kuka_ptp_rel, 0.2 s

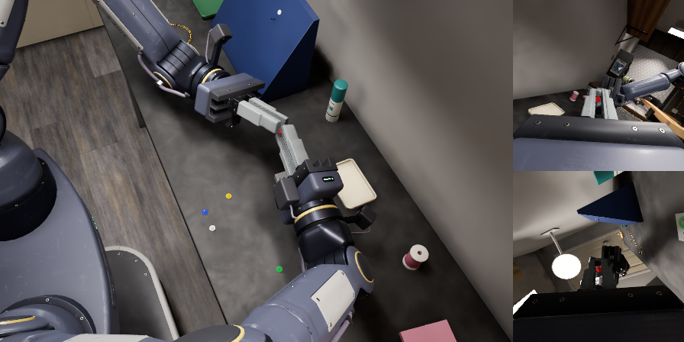R joints 17 41 13 101 75 70 147, 504 -37 144, 14 99 6, -30 10 -95, 9. L joints 16 42 21 116 105 61 36, 497 -14 154, 40 -90 17, -86 -30 42, 9. Torso joints 385. Camera 276 -380 721, 24 45 -86, 91 -41 4

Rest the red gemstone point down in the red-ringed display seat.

R: PTP_REL {A1 -0.01, A2 -0.04, A3 0.01, A4 0.01, A5 0.01, A6 0.01, A7 0.07}
R: GRIP(19.3)
L: GRIP(8.7)
